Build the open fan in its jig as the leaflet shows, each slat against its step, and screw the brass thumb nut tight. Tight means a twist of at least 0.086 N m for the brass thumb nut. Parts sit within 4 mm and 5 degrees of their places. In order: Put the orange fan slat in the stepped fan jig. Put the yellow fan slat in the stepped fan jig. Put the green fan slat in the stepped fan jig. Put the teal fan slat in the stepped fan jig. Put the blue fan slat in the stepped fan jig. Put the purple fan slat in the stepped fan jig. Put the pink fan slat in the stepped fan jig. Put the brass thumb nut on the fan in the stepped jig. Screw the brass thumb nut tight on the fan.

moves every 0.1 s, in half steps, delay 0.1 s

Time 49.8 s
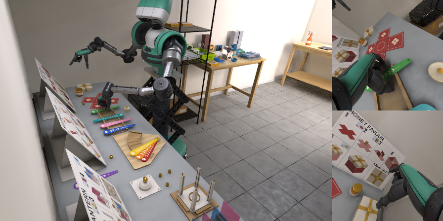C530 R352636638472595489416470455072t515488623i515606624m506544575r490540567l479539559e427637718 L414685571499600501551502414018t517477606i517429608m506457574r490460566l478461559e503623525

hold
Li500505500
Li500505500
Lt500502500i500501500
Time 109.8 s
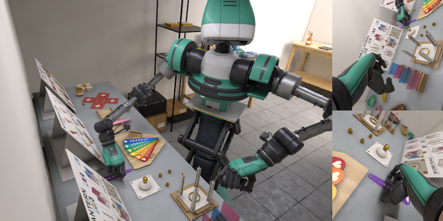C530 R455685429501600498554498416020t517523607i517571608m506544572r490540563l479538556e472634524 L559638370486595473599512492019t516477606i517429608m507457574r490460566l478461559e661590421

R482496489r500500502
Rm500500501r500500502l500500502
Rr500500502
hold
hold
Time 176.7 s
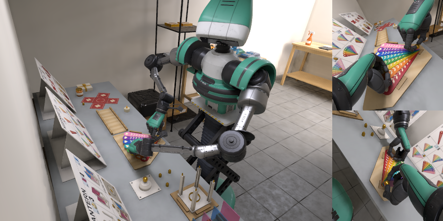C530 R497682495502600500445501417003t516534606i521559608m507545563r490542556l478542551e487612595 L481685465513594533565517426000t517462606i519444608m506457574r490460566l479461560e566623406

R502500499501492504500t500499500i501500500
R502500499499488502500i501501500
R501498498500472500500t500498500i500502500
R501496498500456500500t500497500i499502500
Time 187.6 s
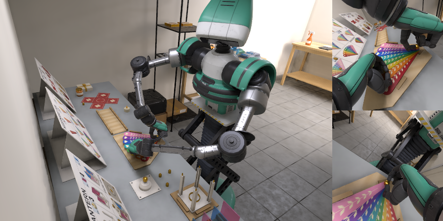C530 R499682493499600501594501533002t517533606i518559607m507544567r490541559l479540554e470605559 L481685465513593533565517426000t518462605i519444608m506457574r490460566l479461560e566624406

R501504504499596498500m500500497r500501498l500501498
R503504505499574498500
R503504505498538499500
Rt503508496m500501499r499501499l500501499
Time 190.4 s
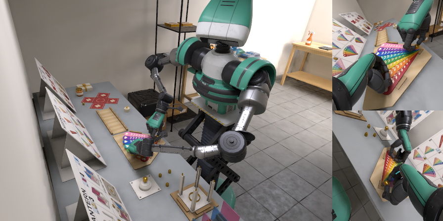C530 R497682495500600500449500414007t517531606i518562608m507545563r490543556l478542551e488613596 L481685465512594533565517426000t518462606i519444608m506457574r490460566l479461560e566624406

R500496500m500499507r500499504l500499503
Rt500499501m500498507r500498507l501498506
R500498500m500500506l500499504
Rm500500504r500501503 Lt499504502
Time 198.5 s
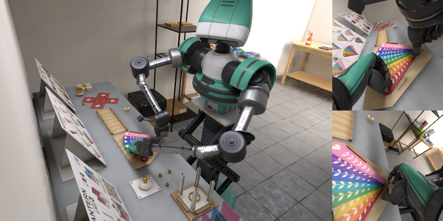C530 R500682494500600501507499600012t517528607i517567608m506544574r490540566l478540559e471600536 L481685465513594533565517426000t517462606i519444608m506457574r490460566l479461560e566624406

R499498502500504500500
R497498503500504500500i501495500
R498498501500504500500i500495500
R500498500500506500500t500496500i500495500
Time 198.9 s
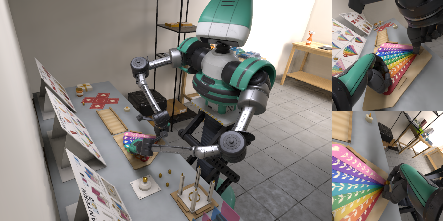C530 R500682495500600501510499600005t517532607i518561608m506544574r490540566l478540559e471600536 L481685465513594533565517426000t517462606i519444608m506457574r490460566l479461560e566624406

R500500500500506500500t500499499i500498499
R500502500500524500500t501505497i501494496m500500498r500500498l501500498
R499506498500558500500t501510495i502491494m500500497r500500497
R499506498500586500500t501506497i501494497m500500497l501500497
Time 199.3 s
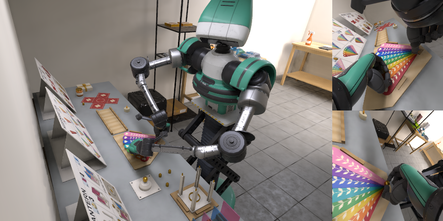C530 R500682494500600501531499595003t517533605i518559607m506544572r490540564l479540558e470602539 L481685465512594533565517426000t517462606i519444608m506457574r490460566l479461560e566624406

R498506499498596499500t501507497i501492497m500500497r500500497 L500506500
R498508499498596499500t502509496i502491496m500500497r500500497l500500498 Lt499504502
R498508501498596499500t501511495i502489495m500500497r500500497l500500498
R498506501498598499500t502512494i503487494m500500497r500500497l500500498
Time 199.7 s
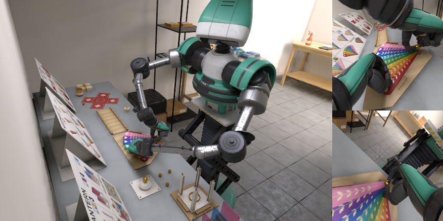C530 R499682494499600501585500553003t517533606i519559607m506544568r490540561l479540555e470606552 L481685465512594533565517426000t518462606i519444608m506457574r490460566l479461560e566624406

R498506501500598500500t502514493i502486493m500500497l500501498
R499506504500598500500t503515492i501484491m500500497r500501497l500501498
R498506506498596499500m500500497l500501498
R499508504498596499500t506515493m500501498l500501498
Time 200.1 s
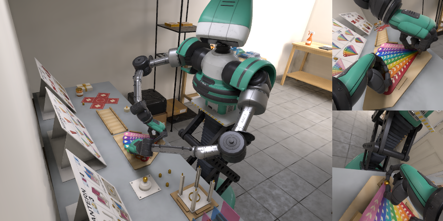C530 R499682494499600502599501484002t515534605i519559608m506544565r490541558l479541553e472607570 L481685465513593533565517426000t518462606i519444608m506457574r490460566l479461560e566624406

R499508502498596499500m500501498r499501499
R501506502498578499500 Lt499503502
R503506503498542499500
Ri503485491r500501499
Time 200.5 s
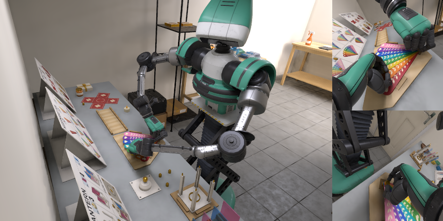C530 R498682494500600501577501436003t516534606i518559608m506545563r490542557l478541551e476605583 L481685465513594533565517426000t518463606i519444608m506457574r490460566l479461560e566624406

Lt499502502
hold
Re497494495
hold
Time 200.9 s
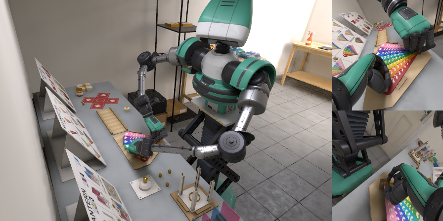C530 R498682493500600501576500435003t516534606i519559608m506545563r490542556l478541551e476605583 L481685465513594533565517426000t518462606i519444608m506457574r490460566l479461560e566624406

hold
hold
R505506504502500501500
R503506503502530501500
R503508503499570502500 Lt498503502
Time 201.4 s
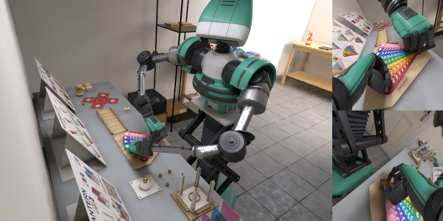C530 R498682493500600502575501433003t516534606i519559608m506545563r490542556l478541551e476604585 L481685465513594533565517426000t518462606i519444608m506457574r490460566l479461560e566624406

R503506505499592502500 L502504501
R505506505500598500500
R507506504498598499500
R506506502498596501500
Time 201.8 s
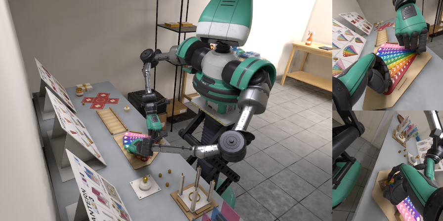C530 R497683494500600502518502402003t516534606i520559608m506545563r490542556l478541551e483604595 L481685465513594533565517426000t517462606i519444608m506457574r490460566l479461560e566624406

R506506502499594502500
R504506499499594502500 L501506498
R504506499498596499500t506515492 Lt499502502
R502506499498596499500
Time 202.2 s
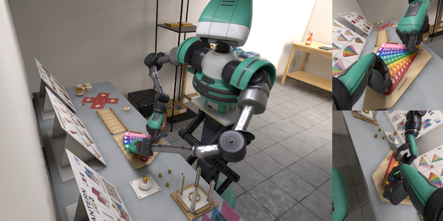C530 R497683495501600502451502413003t516534606i520559608m506545563r490542556l478541551e488615595 L481685465513594533565517426000t517462606i519444608m506457574r490460566l479461560e566624406

R503506497499596502500 Lt500502502
R503506497501594502500
R502504499502566501500
R502504499502528501500 L502506501
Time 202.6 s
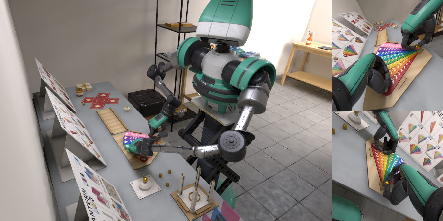C530 R497683495501600500407501462003t516534606i520559608m506545563r490542556l478541551e493630585 L481685465512594533565517426000t517462605i519444608m506457574r490460566l479461560e566624406

hold
hold
Re494500492 Lt500503502
hold
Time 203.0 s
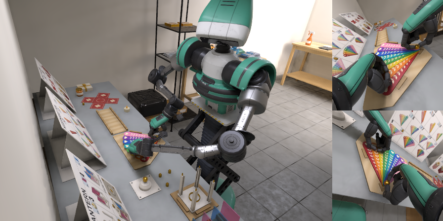C530 R497683495500600500405500468003t516534606i520559608m506545563r490542556l478541551e493631584 L481685465512594533565517426000t517462605i519444608m506457574r490460566l479461560e566624406

Lt500504503
Rt505511495i501488493
R501504498500498500500t502504498i500496498
R500502500500494500500t500499500i501500500
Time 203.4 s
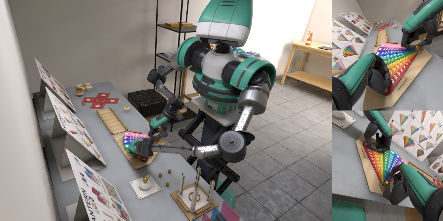C530 R497683495500600500405500468003t517534606i518559608m506545563r490542556l478541551e493631584 L481685465512594533565517426000t517462606i519444608m506457574r490460566l479461560e566624406

R500502500500492500500i501501500
R501500498502488501500t499497500i500502500
R501498498502474501500t500497500i500503500
R499496498500454500500t500495500i500506500m500500502r500499501l500499501
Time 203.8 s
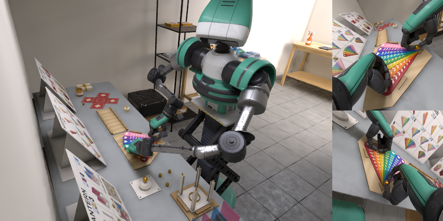C530 R497683495500600501408500461006t516532606i519561608m506545563r490542556l478541551e492628586 L481685465513594533565517426000t517462606i519444608m506457574r490460566l479461560e566624406

R499492498500424500500i499506500m500499506r500497503l500499504 Lt500504503
R500490500500400500500t501498500i499503500m500498507r500498506l500499503
R500492500501394498500t501500501i499501500m500499507l501499506
R500496500501396498500m500500506r500500503
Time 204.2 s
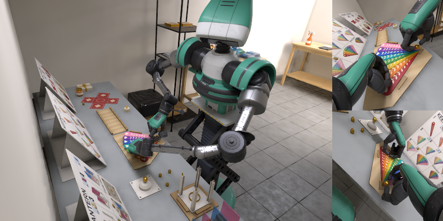C530 R497682495500600502445501416012t517527606i518566608m506543569r490540561l478540555e488614596 L481685465512594533565517426000t518462606i519444608m506457574r490460566l479461560e566624406

R501498498499402498500i499500500r500500502l501499504e475438507
R499498498498410499500r500500502e466444486
R497496497498416499500r500500502e459446469
R499498498501418498500r500500502
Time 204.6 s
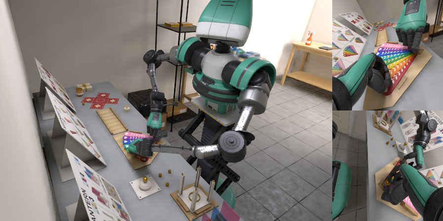C530 R498681495499600501511501401012t517528607i517566608m506543574r490540564l479539559e481602594 L481685465512594533565517426000t518462606i519444608m506457574r490460566l479461560e566624406

R497498497501420498500e465474455
R501498498501418498500
R503498497501404498500
R505498497501392498500
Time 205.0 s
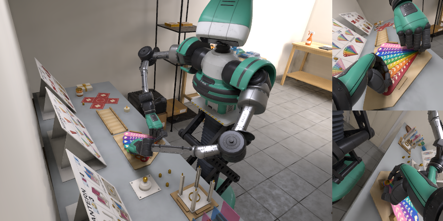C530 R498681495499600501565501424012t517528607i517566608m506543574r490540565l479539559e475599584 L481685465512594533565517426000t518462606i519444608m506457574r490460566l479461560e566624406

R505498495501386498500
R505498497502386499500e473510397
R504498499504386499500
R504498499504386501500 Lt499504502
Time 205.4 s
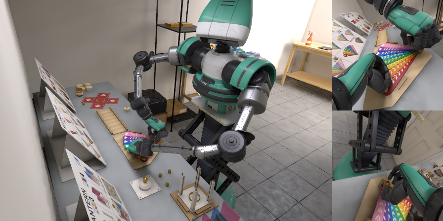C530 R499681494500600500600500496012t517528607i517566608m506543574r490540565l479539559e470602564 L481685465513594533565517426000t518462606i519444608m506457574r490460566l479461560e566624406

R504498501502386501500e494498398
R502498501502386501500 L502504501
R502502501504386501500e504482407
R502506501504386501500 L502506501
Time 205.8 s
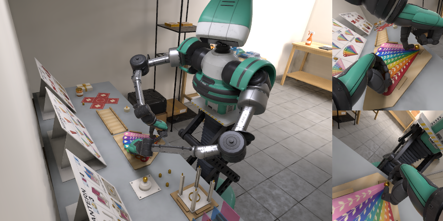C530 R499681494501600499570500571012t517528607i517566608m506543574r490540565l479539559e469601545 L481685465513594533565517426000t518462606i519444608m506457574r490460566l479461560e566624406

R499506502503384503500e511480426
R501506502501398502500
R500504500501440502500
hold
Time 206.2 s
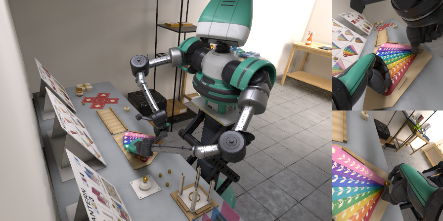C530 R500682495500600500502500600012t517528607i517566608m506543574r490540565l479539559e471598534 L481685465512594533565517426000t518462605i519444608m506457574r490460566l479461560e566624406

hold
Rt500501500i500499500
R500498500500502500500t500505500i500495500
R500496500500504500500
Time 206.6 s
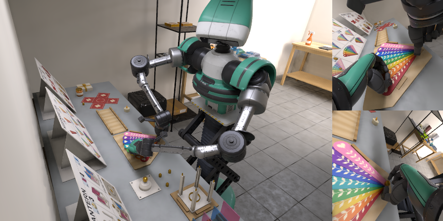C530 R500682495500600500500500600010t517529607i517565608m506543574r490540565l479539559e471598534 L481685465513594533565517426000t518462605i519444608m506457574r490460566l479461560e566624406

R500496500500504500500i500495500
R500498500500504500500t500497500i501495500
R500500500500506500500i501495500
R500500500500508500500i500495500 Lt499503503
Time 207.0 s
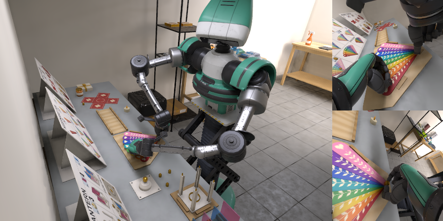C530 R500682495500600501503499600007t517529607i518559608m506543574r490540565l479539559e471598534 L481685465513594533565517426000t518462605i519444608m506457574r490460566l479461560e566624406

R500502500500534500500t500504498i500497498
R501502498498570499500t501511495i502491494m500500497r500501498l500500498
R499502498498594499500t502517492i503487491r500500497
R498502499500600500500i503486491m500500497r500500497l501500497
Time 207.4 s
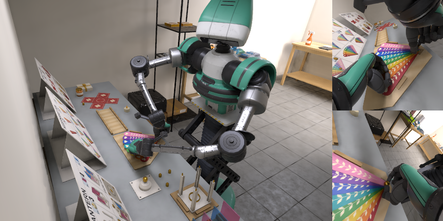C530 R500682494500600500545500589004t517532606i519558607m506543571r490540564l479539558e470601541 L481685465513594533565517426000t517462606i519444608m506457574r490460566l479461560e566624406

R498506499500600500500t502517492i503484491m500500497r500500497
R498508499498600499500m500500497r500500497l501501497
R498508501498600499500m500500497r500500497
R497508503498600499500t503516491m500500497r500500497l500500498
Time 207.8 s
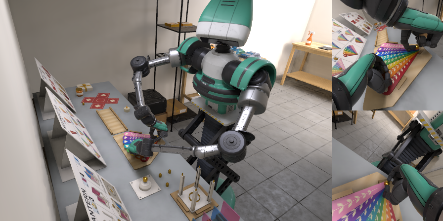C530 R499682493499600501594500535003t516533606i519558608m506543568r490540560l479540555e470604556 L481685465512594533565517426000t517462606i519444608m506457574r490460566l479461560e566624406

R499508504498600499500m500500497r500501497l500500498
R499506504498600499500 Lt499504503
R499508504498600499500m500501497l500501498
R498508506500600500500
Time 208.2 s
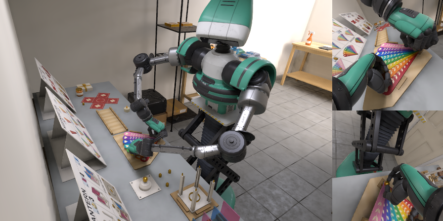C530 R499682493500600501593501463003t515533606i519558608m506544565r490541557l479540552e473604575 L481685465513594533565517426000t518462606i519444608m506457574r490460566l479461560e566624406

R501506504500572500500r499501499l500501499
R503506505498532499500
hold
Rr500502499l500501499
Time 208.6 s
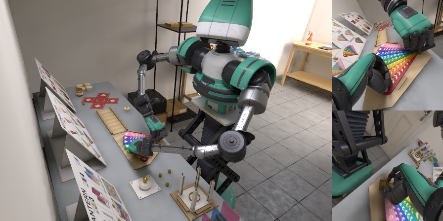C530 R498682493501600501576500435003t515533606i519558608m506545563r490542557l478541551e476603583 L481685465513594533565517426000t518462606i519444608m506457574r490460566l479461560e566624406

hold
R501508504501526502500 Lt499505502
R501508504501564502500
R502508507499588502500
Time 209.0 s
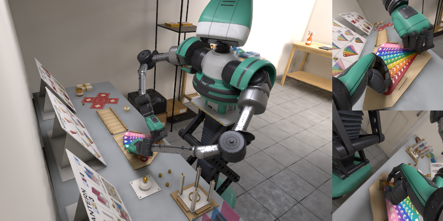C530 R498682494500600502560501420003t515533606i519558608m506545563r490543556l478542551e477603587 L481685465513594533565517426000t518462606i519444608m506457574r490460566l479461560e566624406

R502508507500594500500 Lt498504503
R505508505500594500500 Lt498504503
R505508504499592502500t506515491
R505508504499592502500
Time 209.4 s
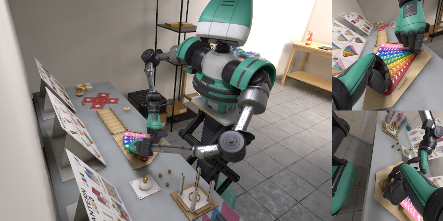C530 R498682494501600502496502400003t514533606i519558608m506545563r490543556l478542551e484605595 L481685465513594533565517426000t518462606i519444608m506457574r490460566l479461560e566624406

R505508504499592502500
R506506502499586502500
R504506501500576500500
R504508501500572500500
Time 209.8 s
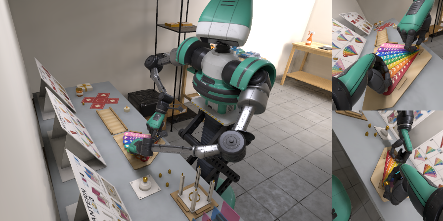C530 R497682495501600501438502421003t515533606i519558608m506545563r490543556l478542551e488616594 L481685466513594533565517426000t518462606i519444608m506457574r490460566l479461560e566624406

R504506499499570502500
R504506499501570502500
R504506499502568501500
R504506499502550501500t507516491i503484490
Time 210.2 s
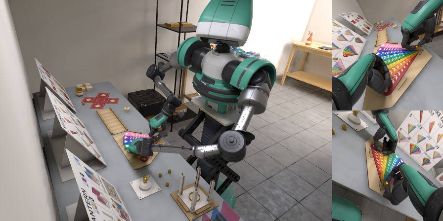C530 R497682495501600500408501461003t515533606i519558608m506545563r490543556l478542551e492629585 L481685465513594533565517426000t517462606i519444608m506457574r490460566l479461560e566624406

hold
hold
R502504501t507514492i503486492
R502502501t503507497i501493497
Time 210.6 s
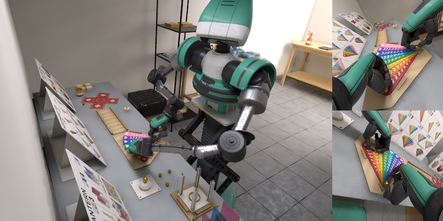C530 R498682495500600500405500470003t515533606i518558608m506545563r490543556l478542551e493631583 L481685465513594533565517426000t517462606i519444608m506457574r490460566l479461560e566624406

R502502501500500500500t499500500i500499500
R502500501t499499500i500501500
Rt500497501i500502500
R500498500t500497501i500502499
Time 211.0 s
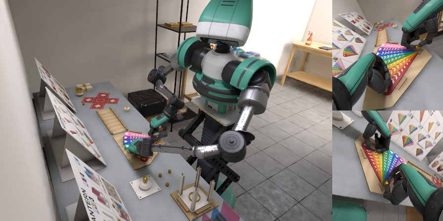C530 R498682496500600500404500470005t514532607i518560608m506545563r490543556l478542551e493631583 L481685465513594533565517426000t518462606i519444608m506457574r490460566l479461560e566624406

R500496500t500496500i500503499
R501494498t501497500i499506500m500499505r500498504l500498504
Rt502498499i499505500m500500506r500499503l500499503
Rm500500506r500498507l501498506
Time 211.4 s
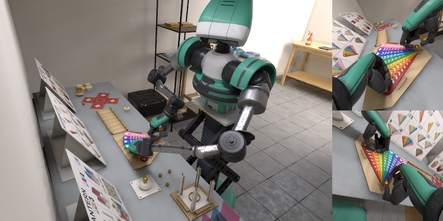C530 R498681496500600500405500470012t515528607i517566608m506544567r490542559l478540553e493631583 L481685465513594533565517426000t518462606i519444608m506457574r490460566l479461560e566624406

Rm500500506r500499504l501500503
Rt501500500i500499500m500499505r500500504l500500503 Lt498503502
Ri500499500r500500502l500500502
Rr500500502
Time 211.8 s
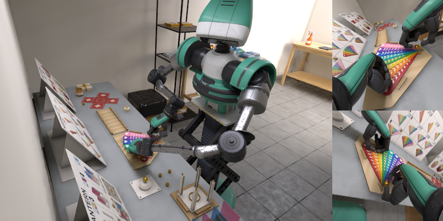C530 R498681495500600500405500470012t517528606i517566608m506543574r490541564l478540558e493631583 L481685465513594533565517426000t517462606i519444608m506457574r490460566l479461560e566624406

R500498500r500500502
Rr500500502l500500501
Rr500499501
R498498499
R498496499l501499501
